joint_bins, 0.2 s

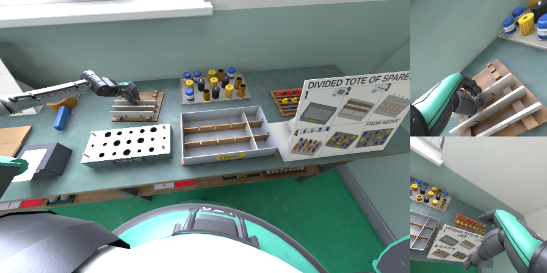R joints 10 124 32 102 117 -79 28, 418 -310 527, 0 0 -100, 100 0 0, 96, tips 15 -12 123, 21 106 124, 4 106 125, -13 107 122, -28 104 102. L joints 69 74 -86 92 54 -37 44, 546 420 46, 3 1 -100, -99 -12 -3, 0, tips 16 -43 122, 22 -57 124, 4 -57 124, -10 -40 66, -21 -39 60. Torso joints 281. Base. Head 8 53. Camera 109 11 521, 52 9 -85, 14 -99 -1

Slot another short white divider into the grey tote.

128 128 128 128 128 128 128 255 128 128 128 128 128 128 128 128 128 128 128 128 128 128 128 128 128 128 128 128 128 128 0 128 128 128 128 128 128 128 128 128 128 128 128 128 128 128 128 128 128 128 128 128
